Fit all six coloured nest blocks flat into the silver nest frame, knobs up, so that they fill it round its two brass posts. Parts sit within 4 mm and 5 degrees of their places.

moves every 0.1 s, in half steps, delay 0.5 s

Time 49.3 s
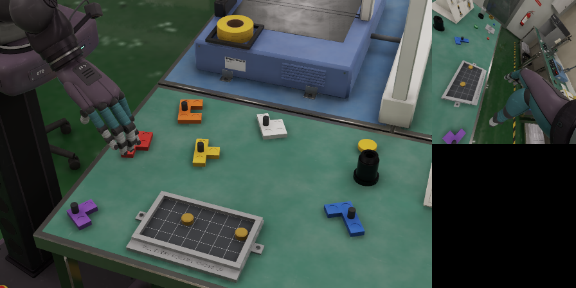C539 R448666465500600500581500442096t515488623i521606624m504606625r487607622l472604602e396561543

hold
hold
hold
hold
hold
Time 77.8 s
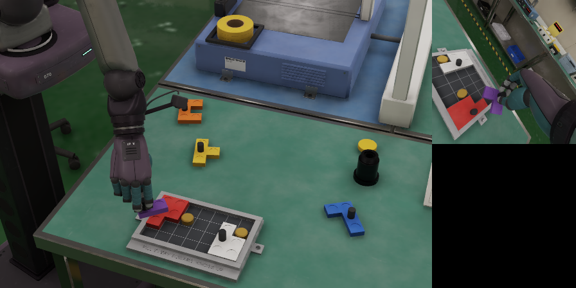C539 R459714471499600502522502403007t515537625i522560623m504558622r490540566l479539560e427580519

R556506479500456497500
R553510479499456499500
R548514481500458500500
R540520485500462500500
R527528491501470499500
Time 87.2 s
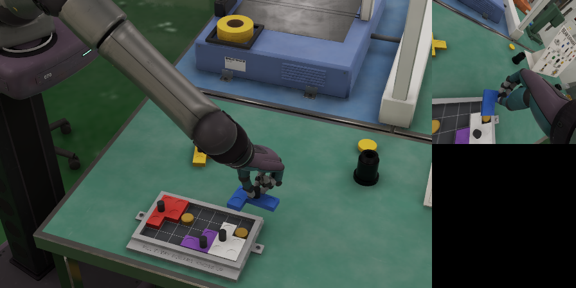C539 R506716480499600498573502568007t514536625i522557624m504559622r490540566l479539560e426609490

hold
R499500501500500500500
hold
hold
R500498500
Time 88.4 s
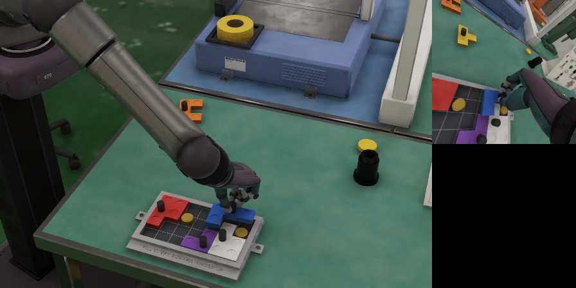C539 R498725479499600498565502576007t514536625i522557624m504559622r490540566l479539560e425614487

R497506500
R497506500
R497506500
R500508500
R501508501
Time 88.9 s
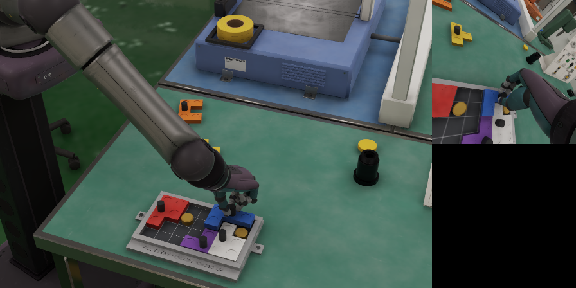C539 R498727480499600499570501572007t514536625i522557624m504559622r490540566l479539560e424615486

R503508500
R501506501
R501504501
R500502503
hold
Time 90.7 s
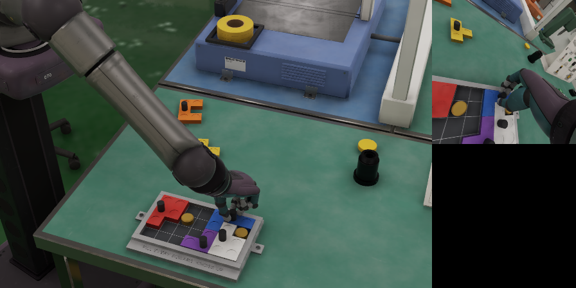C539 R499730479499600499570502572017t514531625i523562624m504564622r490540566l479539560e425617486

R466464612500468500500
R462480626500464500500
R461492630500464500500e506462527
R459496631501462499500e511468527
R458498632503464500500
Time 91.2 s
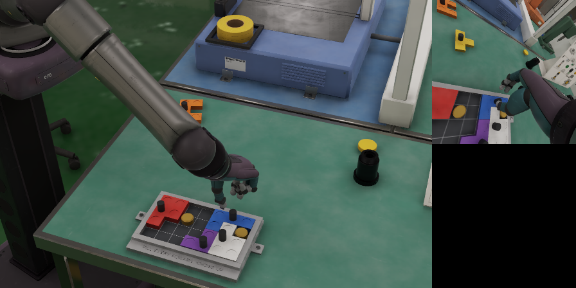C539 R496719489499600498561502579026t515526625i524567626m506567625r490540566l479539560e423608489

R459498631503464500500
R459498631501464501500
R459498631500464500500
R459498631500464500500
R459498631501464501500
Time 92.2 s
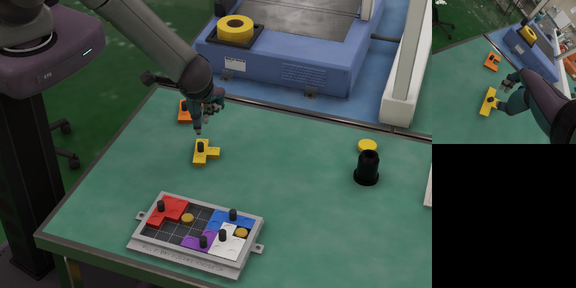C539 R479717547500600499509501600026t515526625i524567626m506567625r490540566l479539560e429595502

R473550586500470500500e570542545
R482560551501480501500e560552524
R490560522e544554506
R496550504501496499500e527544497
R497536500
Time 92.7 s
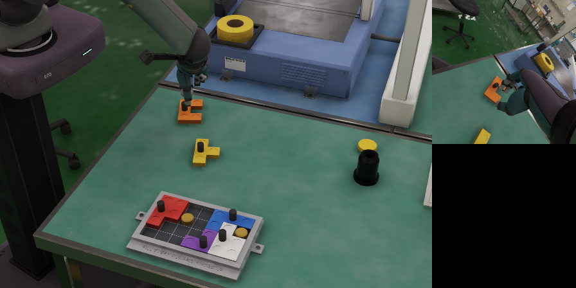C539 R472720572500600499484501599026t515526625i524567626m506567625r490540566l479539560e441596512

R497518500
hold
hold
hold
Rt500508500i498497500m498497501
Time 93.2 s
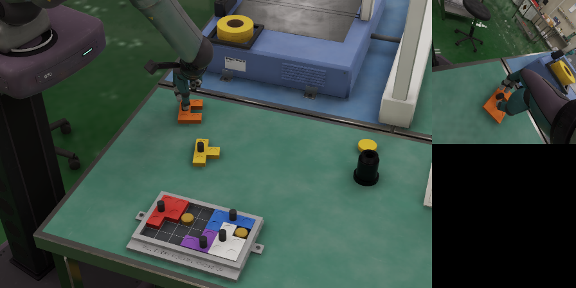C539 R470732579500600500475500597026t515526625i524567626m506567625r490540566l479539560e450607515

Ri498493498m499493497
Rt501509499m499493497
Rt502509499i499493498m500493497
Rt502510499i500493498m500494497
Rt501510498i500493498m500494497
Rt501513497m499494497
Rm499494497
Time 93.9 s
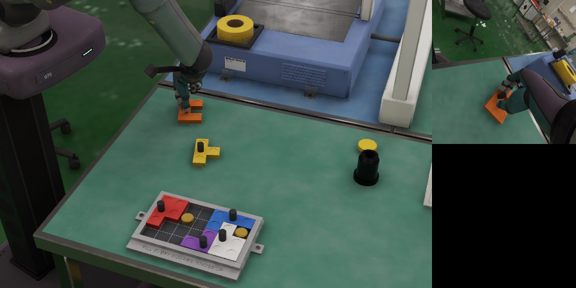C539 R470733579500600500475500597013t515533625i522561624m505561623r490540566l479539560e451607515

Rt500513496m500494497
Rt499514496m501494497
Rm501495497
hold
hold
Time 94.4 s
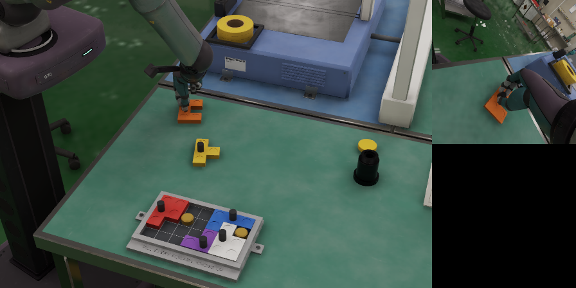C539 R470733579500600500475500597007t516537625i522560624m503557621r490540566l479539560e451607515

R497484500
R497468500500502500500
R499454499500510500500
R497448497500518500500
R499448490500530500500
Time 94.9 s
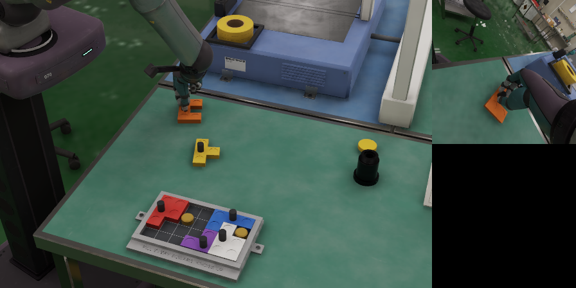C539 R470733579500600500475500597007t515537625i523560624m503557621r490540566l479539560e451607515

R499452484500538500500
R500458473500544500500
R502464466500546500500
R503470459500546500500
R504476456500546500500
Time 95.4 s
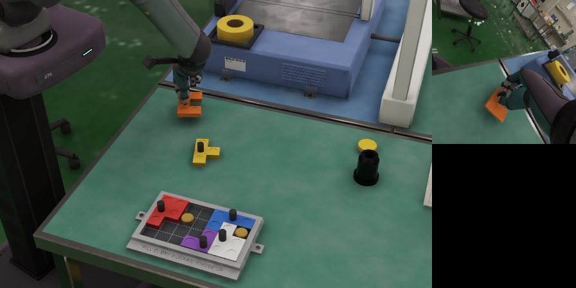C539 R470725579500600500482500598007t515537625i523560624m503558621r490540566l479539560e445600514

R502482455500546500500
R504486453499546499500
R504490453499544499500
R504492451499544499500
R504494451500546500500
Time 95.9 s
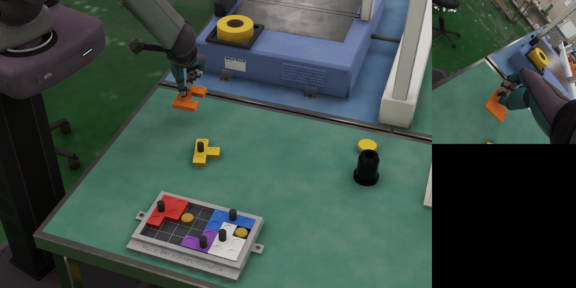C539 R471717572500600500516500599007t515537625i523560624m503558621r490540566l479539560e433592508

R504496451500546500500
R504498451500546500500
R504498451500544500500
R504498451500546500500
R504498451497546500500
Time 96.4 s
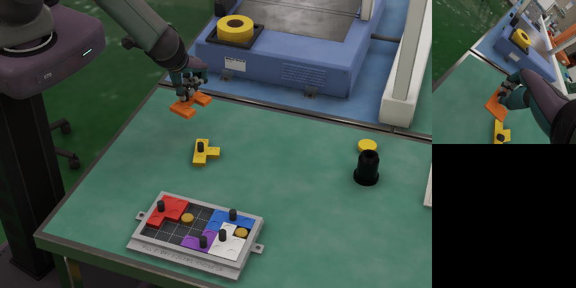C539 R472714560500600499553501585007t515537625i523560624m503558621r490540566l479539560e422590502

R504500453497546500500
R504498453499544499500
R505498452500544500500e467516473
R504498451500546500500e469516474
R504500451500546500500e473516479
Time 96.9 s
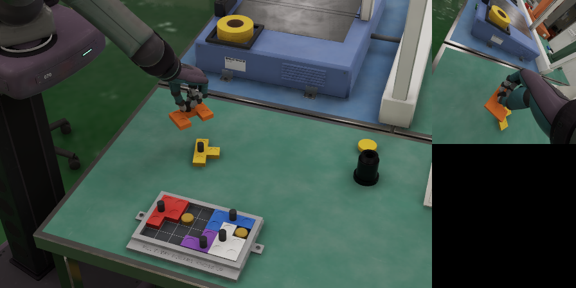C539 R474714549499600499579501561007t515537625i523560624m503558621r490540566l479539560e413591496

R504500451500546500500e475514482
R505498452500546500500e481512485
R505498452499546501500e485512486
R505498452497544500500e488512489
R505498452499544499500
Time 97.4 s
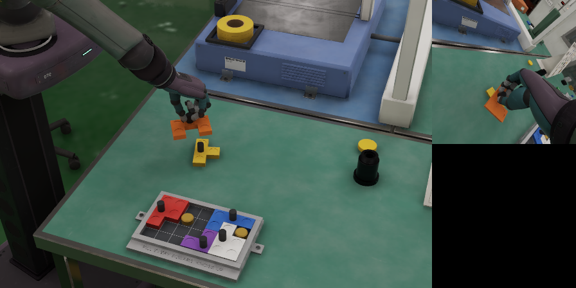C539 R475714539499600500594502533007t515537625i523560624m503558621r490540566l479539560e406594491

R504498451499546499500
R504498451500546500500
R505498452500546500500
R505498452499546501500
R505500452499546501500e510508496
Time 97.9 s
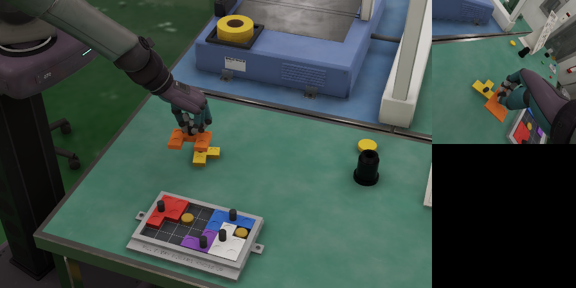C539 R476714527498600500600502495007t515537625i523560624m503558621r490540566l479539560e402597488

R505498452499546501500
R505498452500544500500
R505498452500544500500
R504498451500546500500
R505498452500546500500e514510498
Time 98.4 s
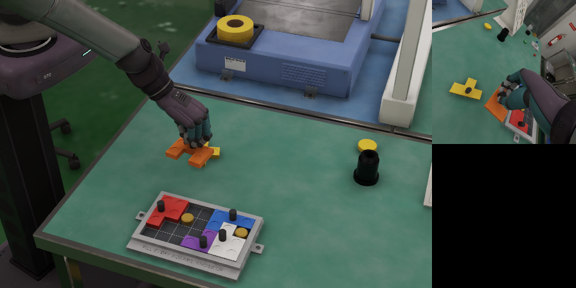C539 R478714516498600500592502460007t515537625i523560624m503558621r490540566l479539560e403598487

R505498452499546501500e516512497
R505498452499546501500
R505500452499546501500
R504500451500546500500
R502500452500544500500
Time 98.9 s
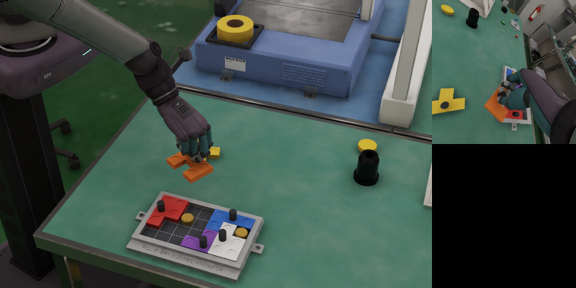C539 R479714506498600502575502433007t515537625i523560624m503558621r490540566l479539560e405599487

R502500452499544499500
R505502452499546499500e520520495
R505506452500546500500e522524494
R505508452500546500500e523528493
R505512455499544501500
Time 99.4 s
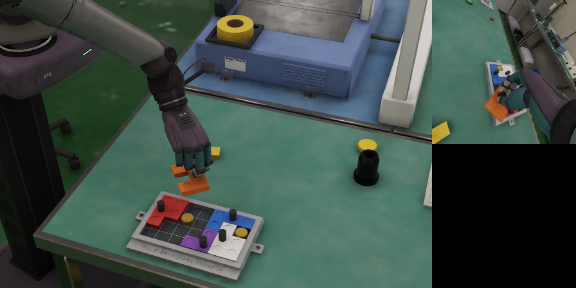C539 R481714494498600503543503410007t515537625i523560624m503558621r490540566l479539560e409602487

R502516460499542501500
R502520469500538500500
R501526480500530500500
R501530489500522500500
R499532496
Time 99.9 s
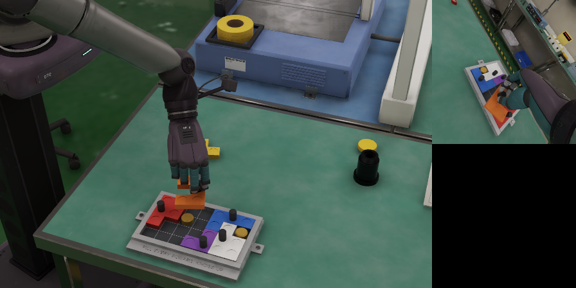C539 R482716483500600503509503400007t515537625i523560624m503558621r490540566l479539560e414606486

R499526499
R497516500
hold
R499500501
hold
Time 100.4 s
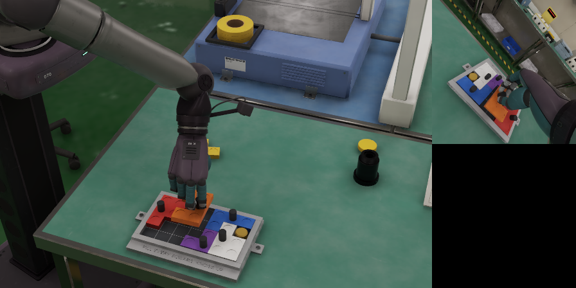C539 R483721479500600503488503401007t515537625i523560624m503558621r490540566l479539560e419613485

hold
hold
R499500501
R499504501501502499500
R500508500504502499500
R500510500
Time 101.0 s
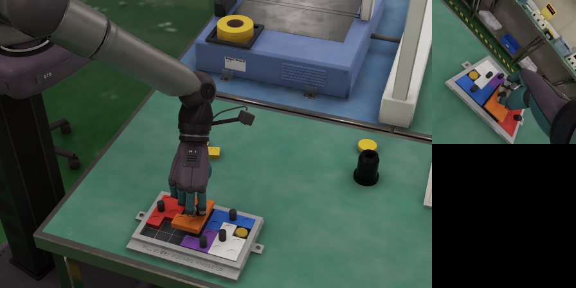C539 R482724479500600503487503401007t515537625i523560624m503558621r490540566l479539560e420614484

R499508501
R499508501
R499506501
R499506499
R499506499
R499506499
R497506500
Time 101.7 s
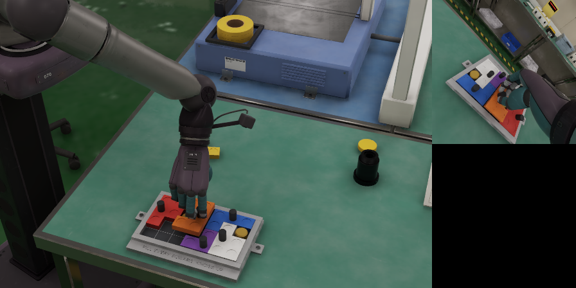C539 R483726479500600505487505401007t515537625i523560624m503558621r490540566l479539560e420616484

R499506501
R500508503
R503508503
R500506503
R499504501
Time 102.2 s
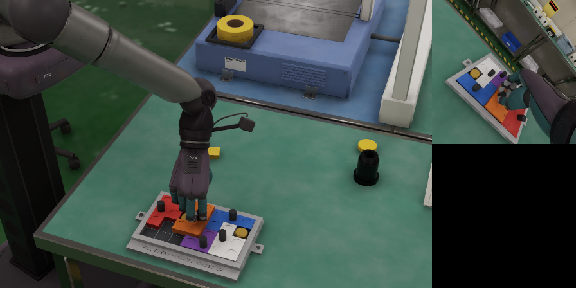C539 R483728478500600505487505401007t515537625i523560624m503558621r490540566l479539560e420617484

hold
hold
Rt499504499i499496499m500497499
Rt500501500i500499500m500499500
Rt500498500i500502500m500502500
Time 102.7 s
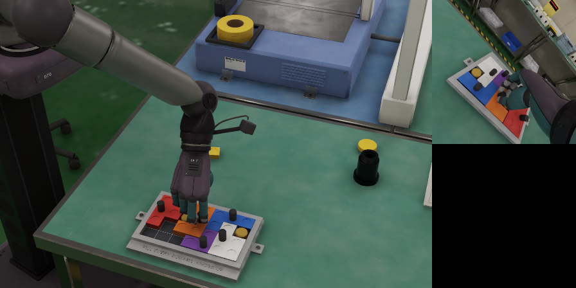C539 R483730479500600505487505401007t515537625i523560624m503558621r490540566l479539560e421618484

Rt500497499i500504500m500504500
R499494501t500490499i500509500m500510501
R499482501t500488499i501511501m501513503
R500462503t500492499i501505501m502509503e487482501
R498446510500502500500t500498500i501498501m502501503
R498440540499504501500t500501500m502496502
R496446573497506500500i500497500m501497501
R497462605497506500500
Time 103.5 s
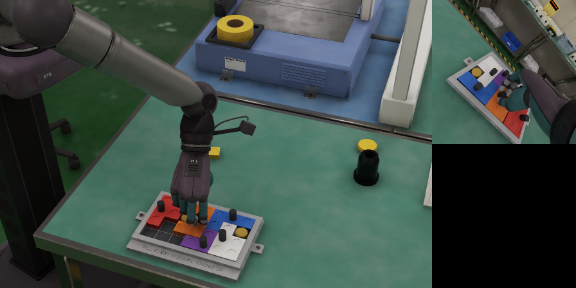C539 R483730479500600505487505401020t515531625i523567624m503564622r490540566l479539560e421618484

R495478617497508500500
R494490624499508501500e555502531
R495496626499508501500e561510534
R495500626499506501500e566518537
R495502626499506501500
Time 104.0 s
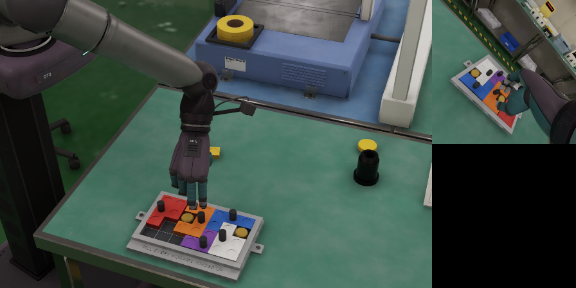C539 R483718489501600503483503401026t515526625i524567625m506567625r490540566l479539560e422610487

R494508624499508501500
R492516620497508500500
R493534600497508500500
R496550576499506501500
R496562544
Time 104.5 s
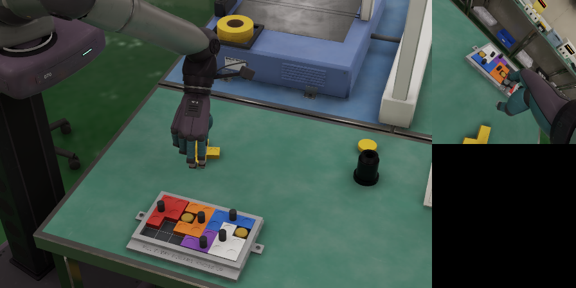C539 R482717514500600502478502402026t515526625i524567625m506567625r490540566l479539560e436612495

R496560520
R496546504
R497530500e508528500
R499516499
hold
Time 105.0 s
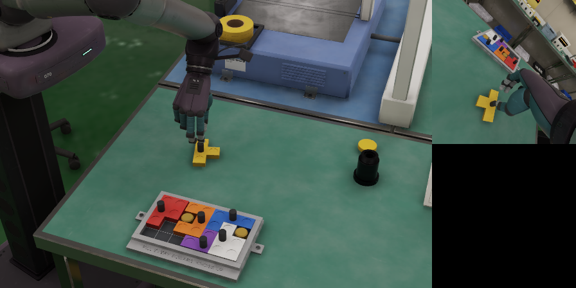C539 R482724537500600500473500404026t515526625i524567625m506567625r490540566l479539560e451621506

hold
hold
Rt501508500i498497500m498496500
Rt500508500i498493498m498493497
Rt500508500
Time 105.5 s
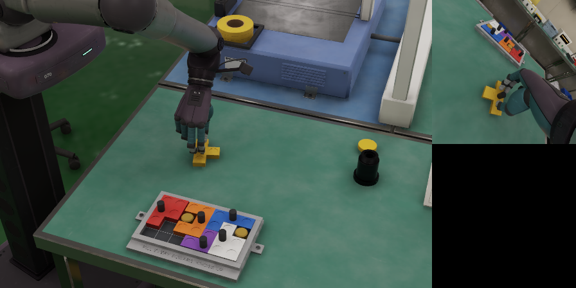C539 R482733538500600500473500404026t515526625i524567625m506567625r490540566l479539560e453626507

Rt500509499i500493498m500493497
Rt501509499i500493498m500494497
Rt501511498i500493498m500494497
Rt501513497m500494497
Ri499494498
Rt500513496
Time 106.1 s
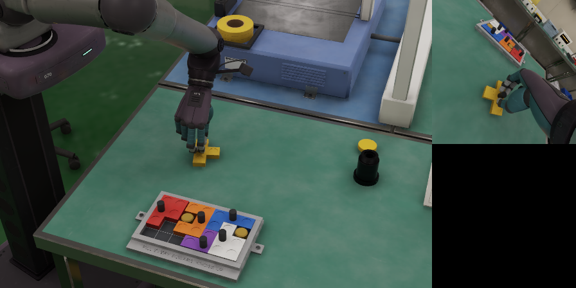C539 R482733538500600500473500404012t515534625i522561624m504561623r490540566l479539560e453626507

Rt499514496m501495498
hold
hold
R497484500
R497466500
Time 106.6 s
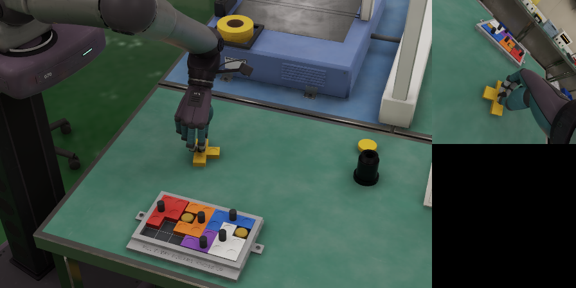C539 R482733538500600500473500404007t516537625i522559624m503559622r490540566l479539560e453626507

R496444496500492500500
R495430488500482500500
R489426467500470500500
R483434442500460500500e427430458
R476450422500456500500
